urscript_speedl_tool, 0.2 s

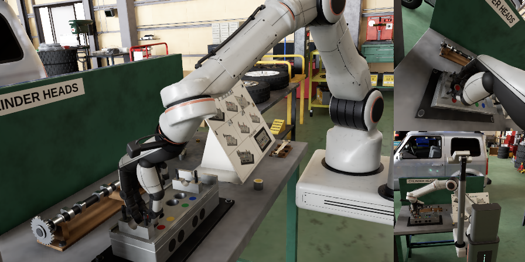R -135 383 655, -1 100 0, -72 -1 70, 19, tips 21 44 177, 34 83 179, 9 86 178, -14 61 79, -31 59 72. Base. Camera 476, -2 29 96, 100 6 0

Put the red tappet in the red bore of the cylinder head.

speedl(in_tool([0.000, 0.000, 0.000, 0.00, 0.00, 0.00]), a=5)
rq_move(218)
set_thumb([-0.005, -0.037, 0.006])
set_index([0.005, 0.025, 0.005])
set_middle([0.000, 0.015, 0.005])
set_ring([0.000, 0.000, 0.000])
set_little([0.000, 0.000, 0.000])
set_base([0.000, 0.000, 0.00])
